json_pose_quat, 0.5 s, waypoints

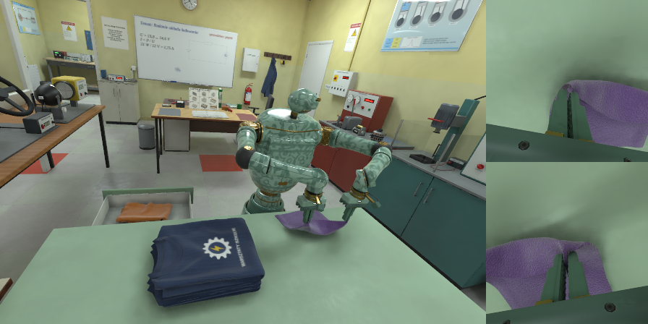R 531 -65 880, -1 7 -100, 1 -100 -7, 6. L 541 132 885, -2 -6 -100, 1 -100 6, 3. Base. Camera 1165 -594 1459, -87 28 -41, 25 96 13
{"right": {"position": [0.531, -0.065, 0.880], "rotation": [0.035, -0.999, -0.003, 0.005], "gripper": 0.006}, "left": {"position": [0.541, 0.132, 0.885], "rotation": [0.032, 0.999, 0.005, -0.008], "gripper": 0.003}, "base": [0.000, 0.000, 0.000]}

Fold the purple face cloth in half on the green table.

{"right": {"position": [0.601, -0.065, 0.861], "rotation": [0.038, -0.999, 0.000, -0.013], "gripper": 0.007}, "left": {"position": [0.610, 0.133, 0.863], "rotation": [0.036, 0.999, 0.007, 0.009], "gripper": 0.005}}
